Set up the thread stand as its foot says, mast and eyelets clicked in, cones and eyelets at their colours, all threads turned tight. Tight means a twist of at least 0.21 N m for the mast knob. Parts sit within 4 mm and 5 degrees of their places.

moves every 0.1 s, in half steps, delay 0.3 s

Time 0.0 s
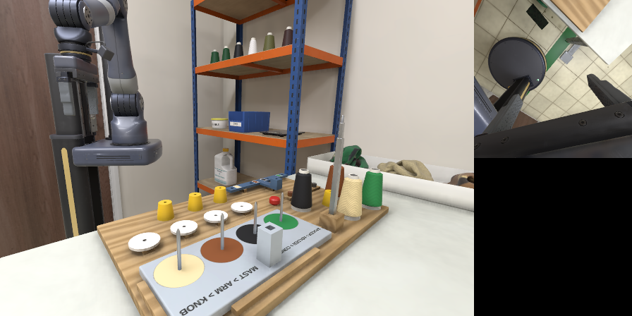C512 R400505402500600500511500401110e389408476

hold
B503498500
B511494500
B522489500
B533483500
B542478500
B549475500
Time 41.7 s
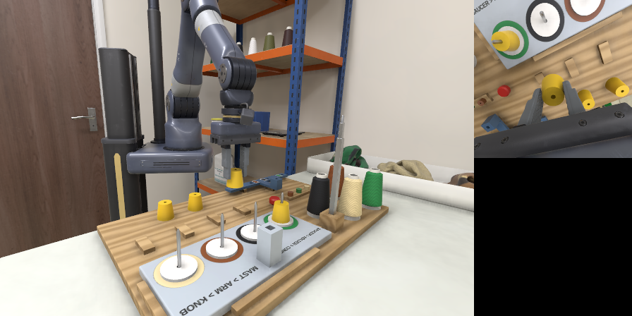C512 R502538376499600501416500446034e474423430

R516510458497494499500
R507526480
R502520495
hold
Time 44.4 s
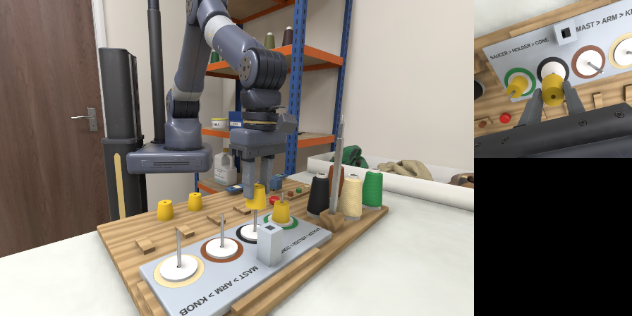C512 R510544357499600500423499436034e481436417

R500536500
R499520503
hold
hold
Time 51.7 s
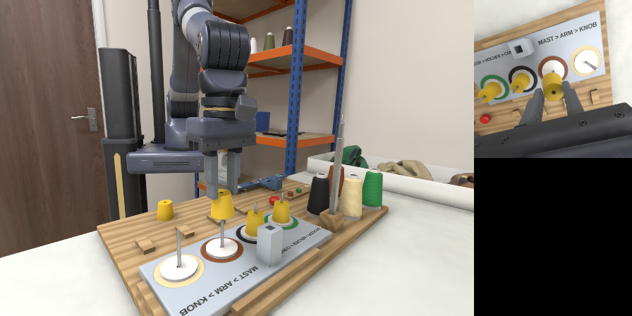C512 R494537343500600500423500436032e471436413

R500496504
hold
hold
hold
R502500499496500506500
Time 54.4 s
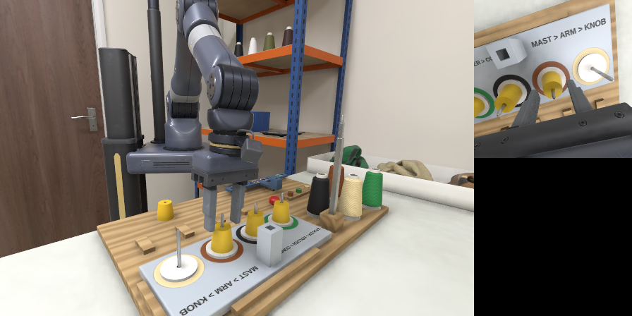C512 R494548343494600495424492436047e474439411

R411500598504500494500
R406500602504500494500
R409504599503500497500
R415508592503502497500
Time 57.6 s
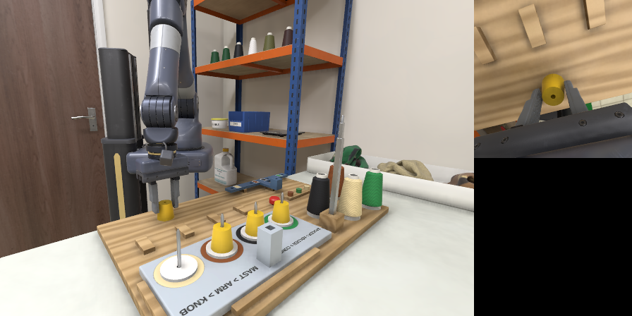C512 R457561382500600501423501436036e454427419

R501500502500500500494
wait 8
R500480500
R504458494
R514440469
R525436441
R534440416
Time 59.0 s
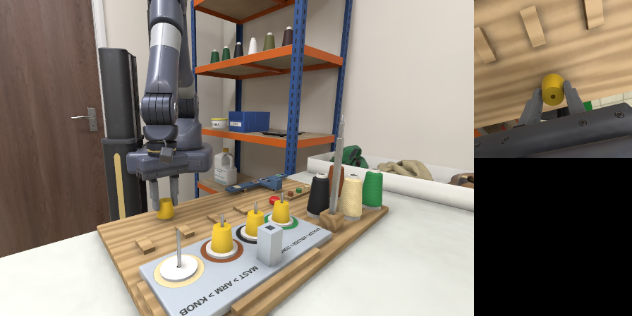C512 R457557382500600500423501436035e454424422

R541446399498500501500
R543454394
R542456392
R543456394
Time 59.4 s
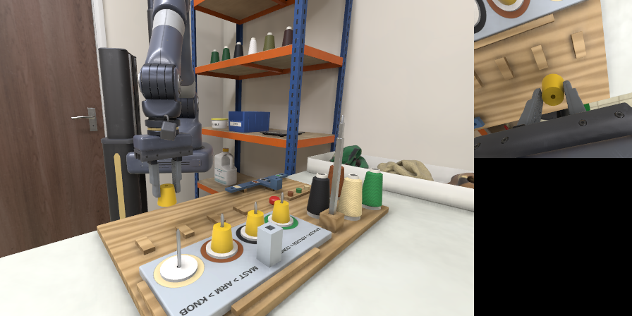C512 R464544364500600500423500436035e457425422

R541456394
R536466409498498501500
R529484429
R518508457
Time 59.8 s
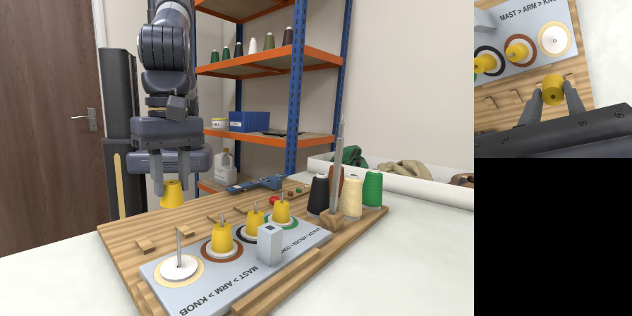C512 R473535341500600501423500436035e461434412

R507526480
R502520495
hold
hold
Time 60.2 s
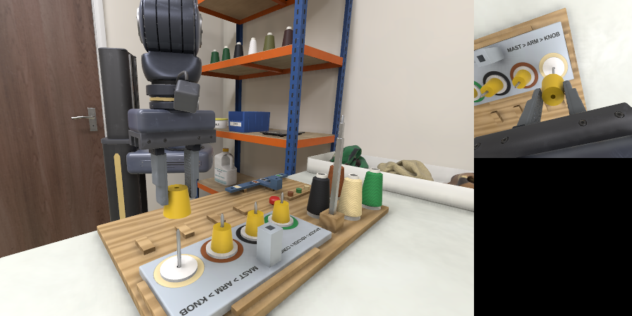C512 R477536330499600500423500436035e464442406

hold
hold
hold
R499496503
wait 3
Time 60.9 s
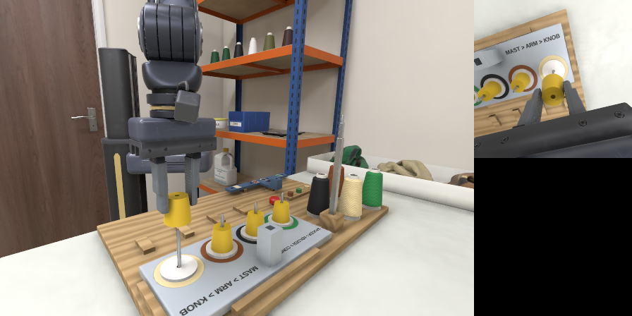C512 R477536330499600500423499436035e464443405

R500508500
R499518498502500499500
R499518498
R500516500
R501514502499500498500
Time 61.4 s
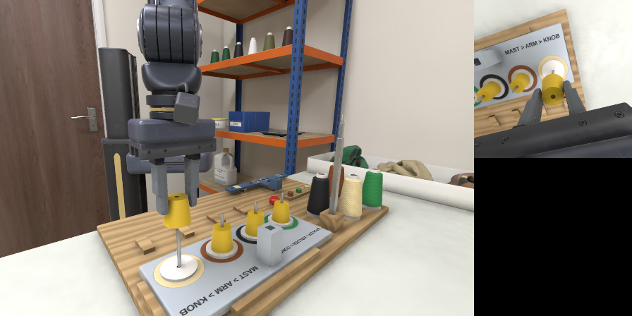C512 R477538329500600500423500436035e464444404

R501516504
R499524503
R499536503
R499550503
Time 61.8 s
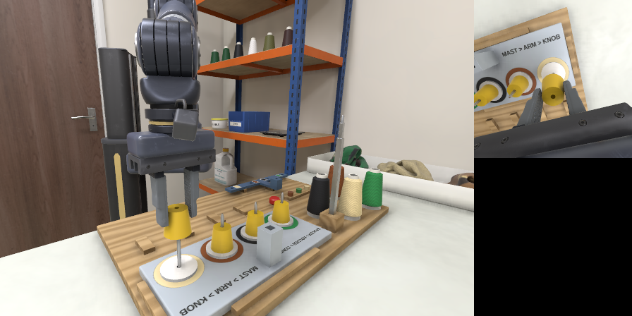C512 R477542329501600501423501436035e464446403

R501556502
R500544500
R500526500
R499510503
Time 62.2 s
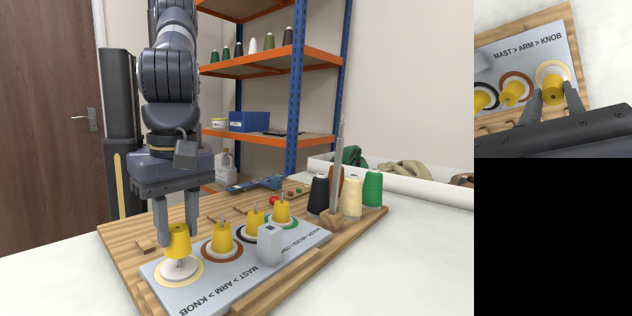C512 R477553329500600501423501436035e464451400

R499502503
hold
hold
R501500502500500500512
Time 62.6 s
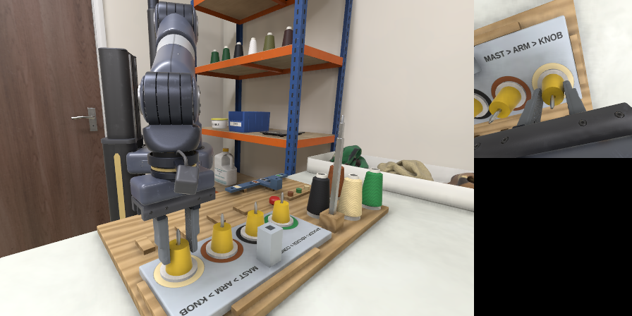C512 R477556329501600501423501436035e464453399

hold
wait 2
R501488502
R501470502
R504446505
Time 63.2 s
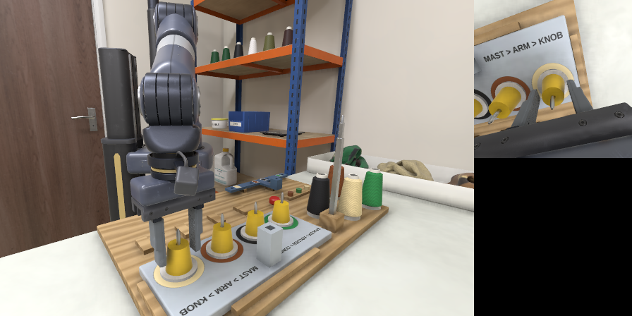C512 R477557329501600501423501436047e464453399

R513424512
R533412526500500500512
R561414547501498502500
R584424564
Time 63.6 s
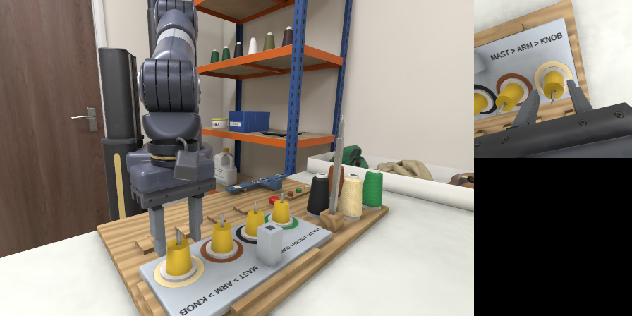C512 R478548330501600501423501436047e464447403

R594436571500498500500
R599442574
R599446575500496500500
R599448575
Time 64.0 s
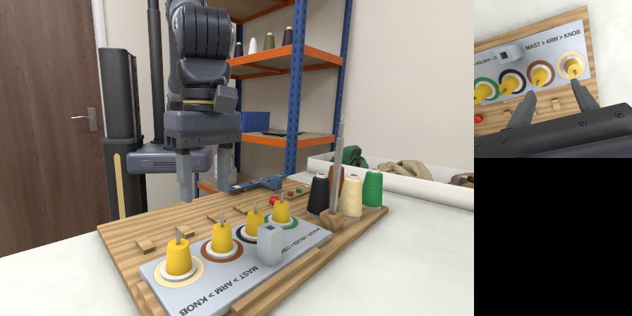C512 R492531340500600500424500435059e471434414

R598448576502498499500
R597446574502496499500
R596448572
R599444575500498500500
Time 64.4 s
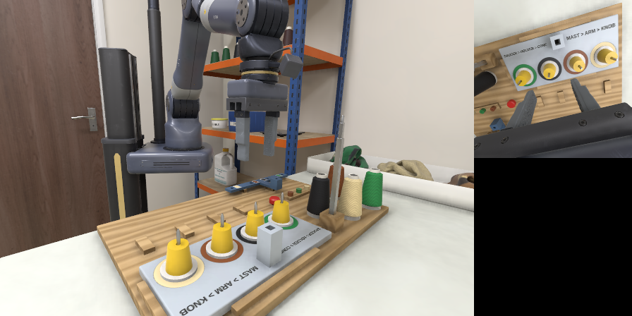C512 R514519357500600500425500433059e479427427

R596444572500498500500
R588456567500496500500
R579480560
R561524547
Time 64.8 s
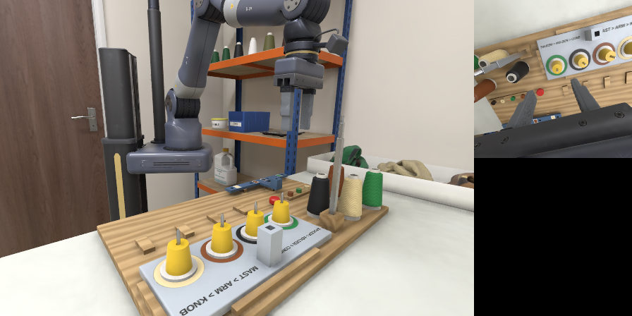C512 R536507373499600500427500432059e486424436

R546574536
R530608523501498497500
R516618513
R505602507
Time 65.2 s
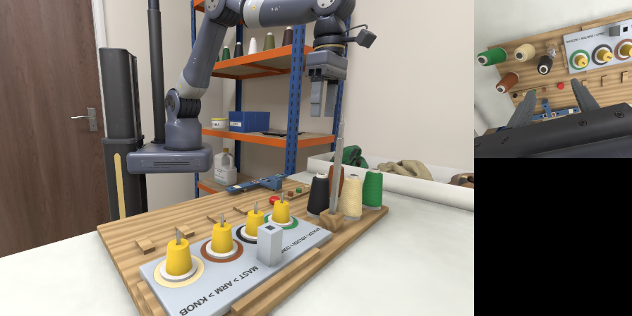C512 R552507384499600500428499431059e494427439

R501570504
R499540503
R498516501
hold
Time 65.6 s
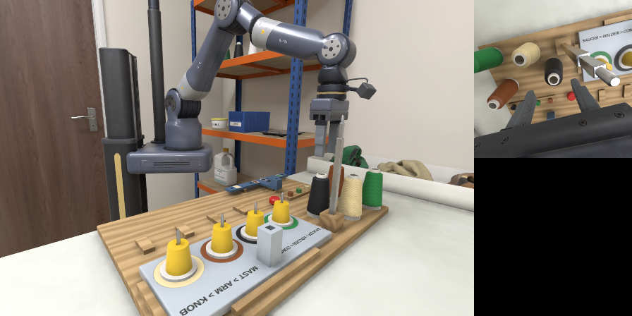C512 R555531387500600501429500430059e500433435

hold
hold
hold
R494514502498498501500
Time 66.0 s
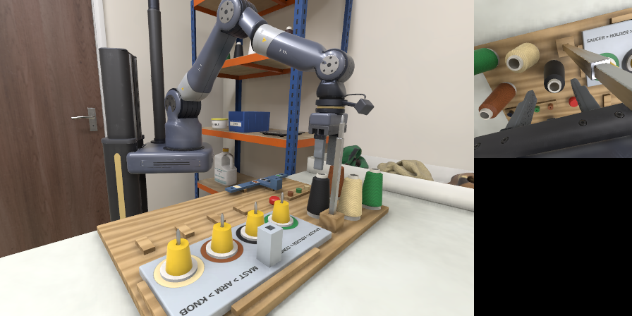C512 R555534387500600501429500430059e500434435

R491534505
R493548505
R496552501
R496546501
R498534501
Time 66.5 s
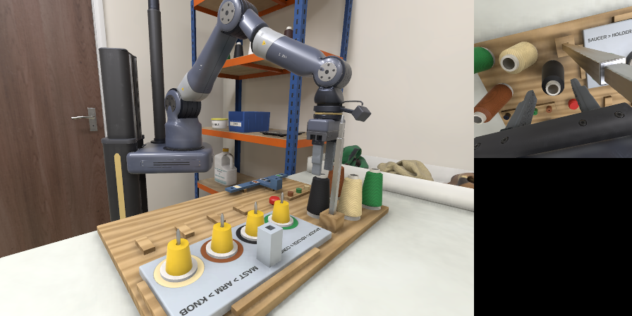C512 R554541388500600500429500429059e501436434

R498518501
hold
hold
R499500503500500500481
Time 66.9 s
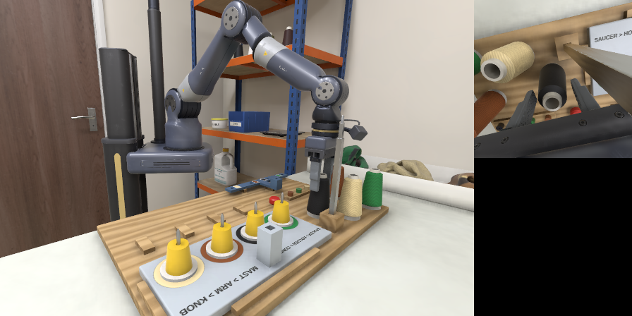C512 R554549388500600500429500429059e504439432

hold
hold
hold
hold
R500498500500500500495
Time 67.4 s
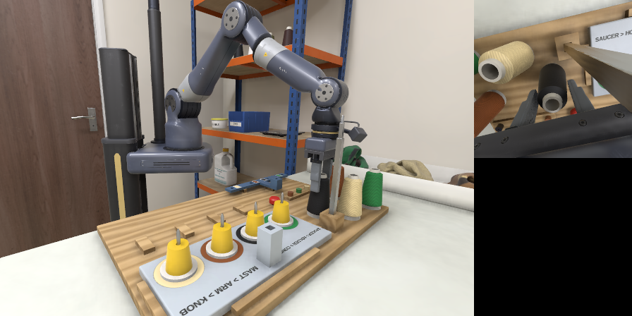C512 R554549388499600500429500429045e504439432

hold
R498498501
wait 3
R496476501
R491452504
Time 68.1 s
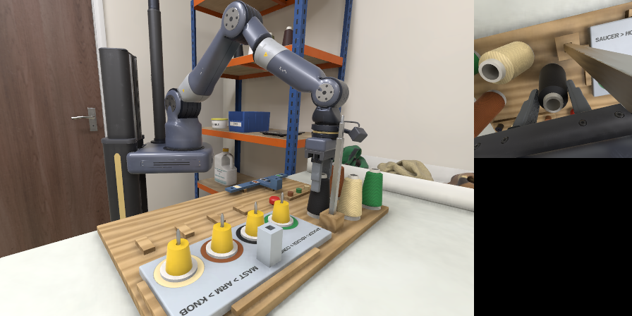C512 R554549388499600500429500429045e504439432

R469428510500502500500
R447412512500504500500
R427410494500504500500
R417424467500504500500
R414440438500506500500
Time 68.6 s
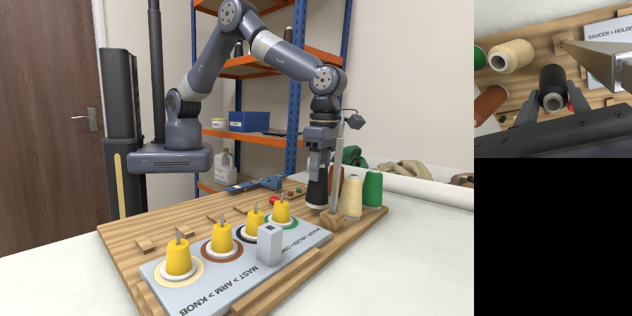C512 R550537389500600500428500430045e496429437

R416454421500506500500
R416466410500506500500
R416474410
R419492417498504501500
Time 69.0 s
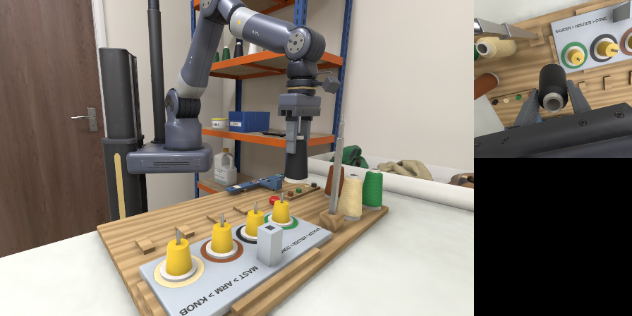C512 R532522380500600500426500433045e484423436

R431510432498504501500
R455524455
R478532481
R494522496
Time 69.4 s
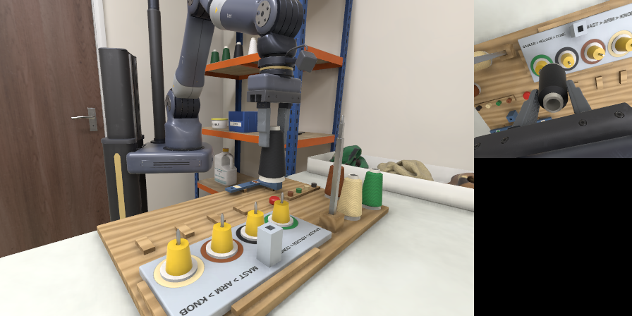C512 R514519361500600500424500435045e477426427

hold
hold
hold
R500508504501502502500
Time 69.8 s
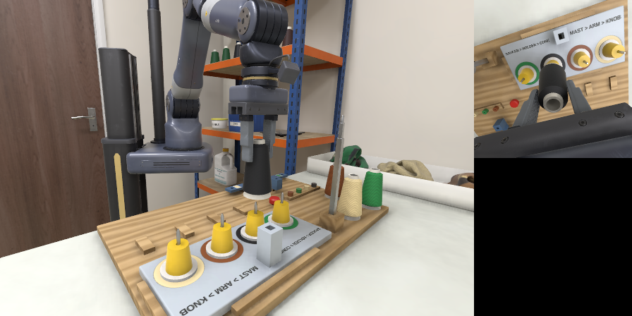C512 R510524356500600499423500436045e476428424

R498520505
R499522503501500502500
R499522503
R499528503
R499538503
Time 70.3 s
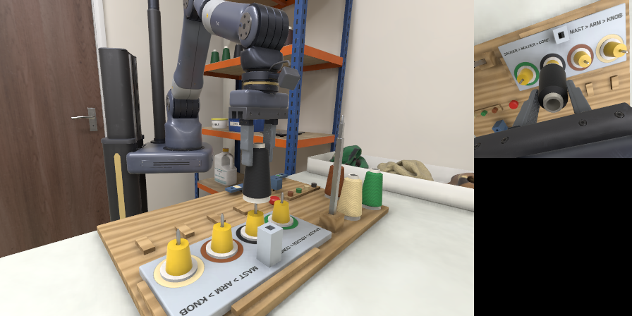C512 R510527357499600500423499436045e477429423

R498550501
R500558500
R501546502
R499528503
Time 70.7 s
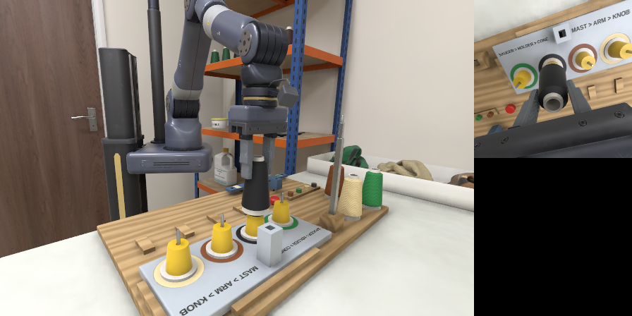C512 R510535357499600500423499436045e479432420

R499512503
hold
hold
R498500501500500500512
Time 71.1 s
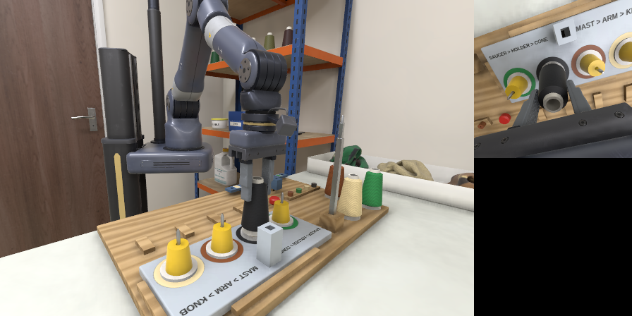C512 R510544357499600500423499436045e480435418

hold
R501498502
R501498502
R501488502
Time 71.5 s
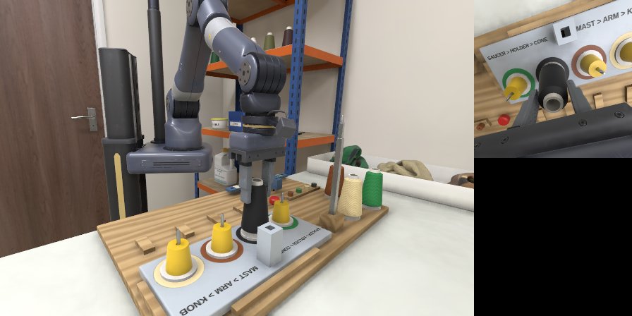C512 R509544357499600500423499436055e480435418

R498472501
R498450501
R501432502
R506422504500500500503
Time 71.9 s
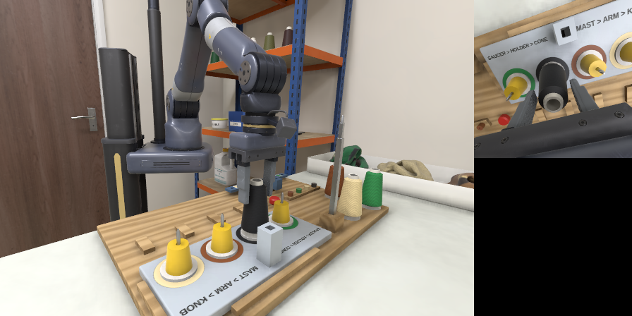C512 R510542357499600500423499436057e480434419

R514420510
R536432522
R563462540
R584480558
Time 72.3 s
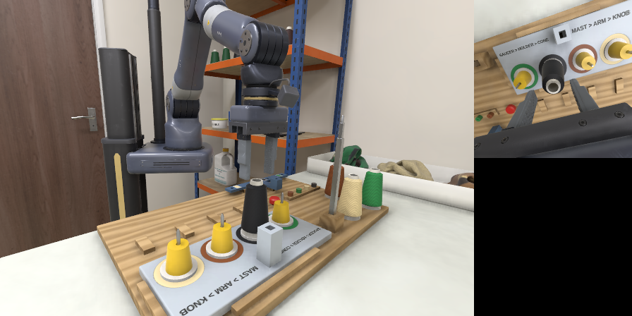C512 R510528357499600500423499436060e478428424

R599480569
R604478576
R606480575
R609488572501500497500
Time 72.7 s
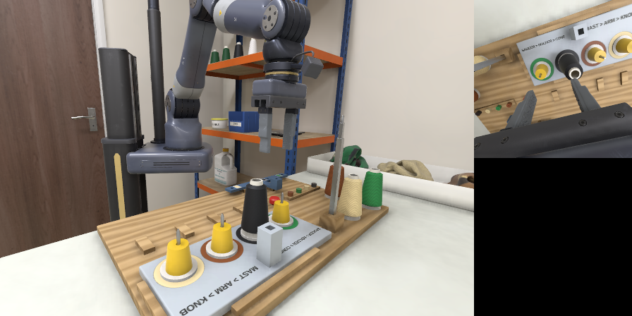C512 R526519367498600500423499436060e484426431

R611498567
R613508562
R618520556
R617530549
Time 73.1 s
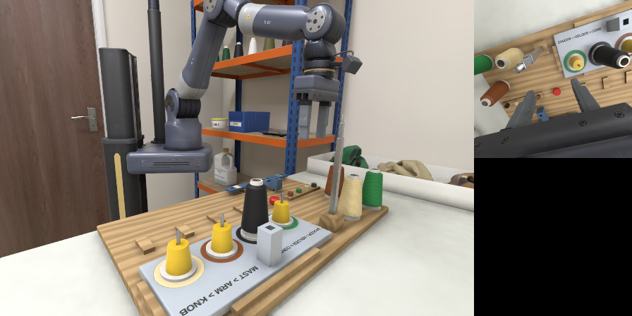C512 R549516383499600500423499436060e495428438

R615538544
R610544537
R607550534
R583546526
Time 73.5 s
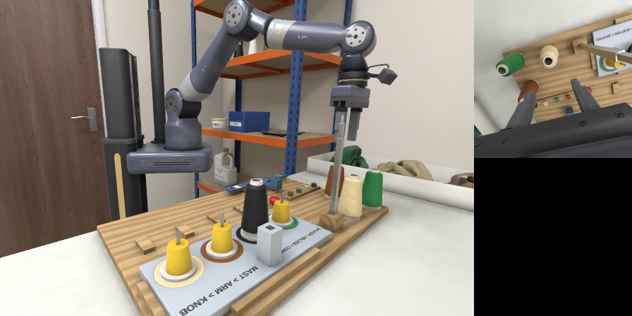C512 R575521394499600500423499436060e511441439

R549540516
R520526507
R505510502
hold
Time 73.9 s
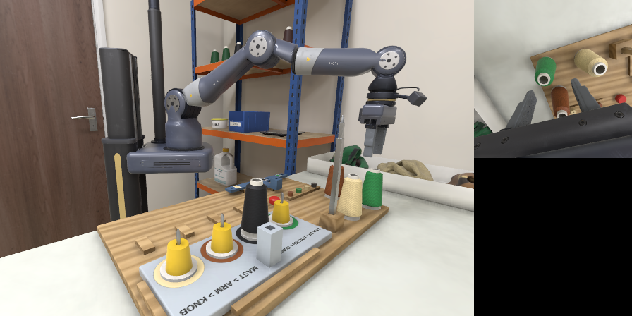C512 R596531401499600500423499436060e524460440

hold
hold
hold
hold
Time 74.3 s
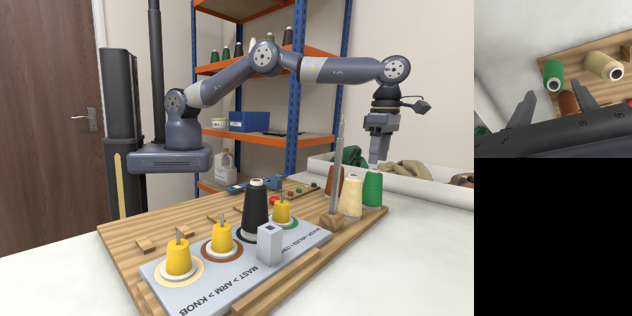C512 R598534401499600500423500436060e524461440

R496498500
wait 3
R497516503
R496536506499498498500
R497550503
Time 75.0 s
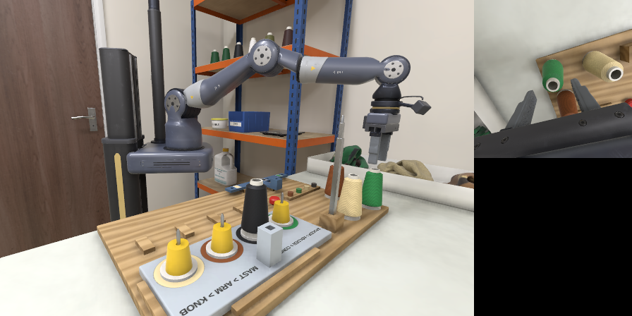C512 R598534401499600500423500436060e524461440

R498550501
R498546501
R498534501
R498518501
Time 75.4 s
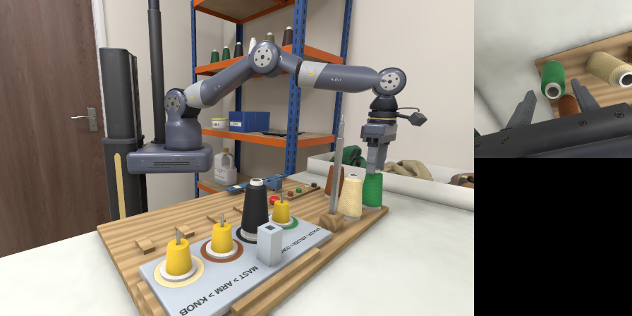C512 R597544401500600500423500436060e525463439

hold
hold
R498498501500500500480
hold
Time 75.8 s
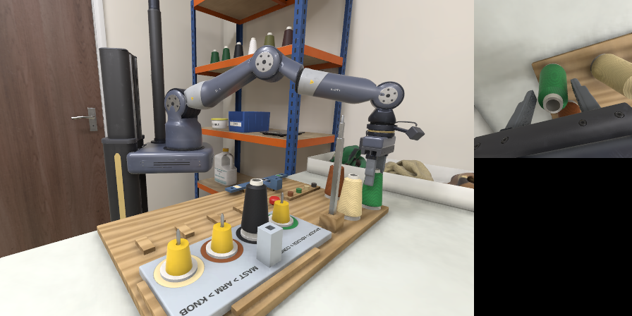C512 R597549401500600500423500436060e526465439

hold
hold
hold
hold
hold
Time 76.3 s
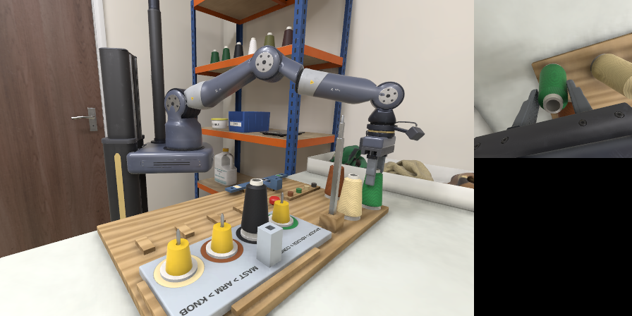C512 R597549401500600500423500436045e526466439

hold
R496476501
R492450501
R478420500
R463400499
R444390498
R425396494
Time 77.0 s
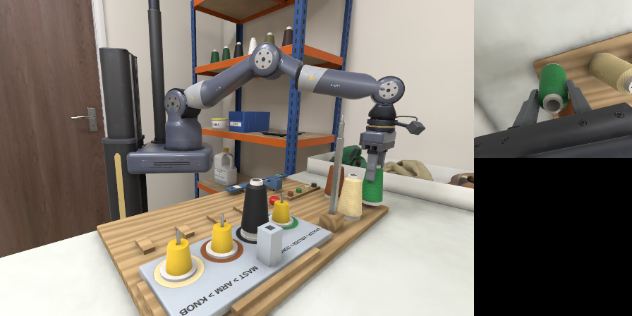C512 R596542401500600500424500436045e523459440

R407414482500502500500
R392438470
R384466461
R382484453
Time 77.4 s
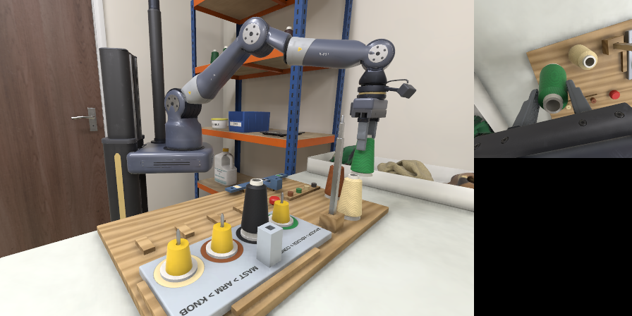C512 R583520400501600500423500436045e510438442

R381496447
R384502444
R388504438
R393506432
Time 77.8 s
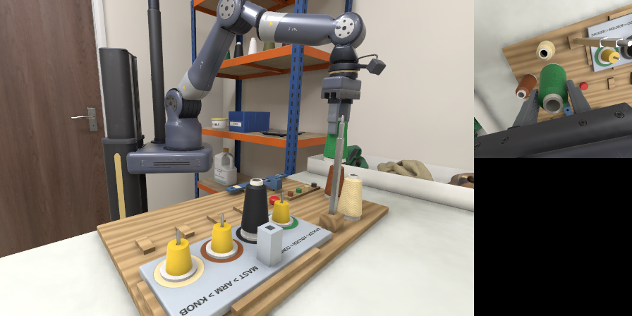C512 R558514391501600500423501436045e494426441

R406518433
R425532443
R455540466
R482540486
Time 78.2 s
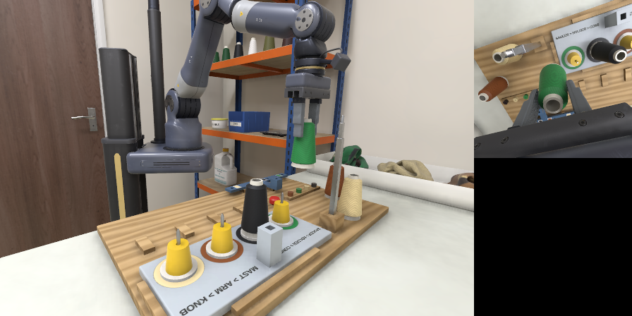C512 R534516377501600500423501436045e484423435

R497524497
hold
hold
hold
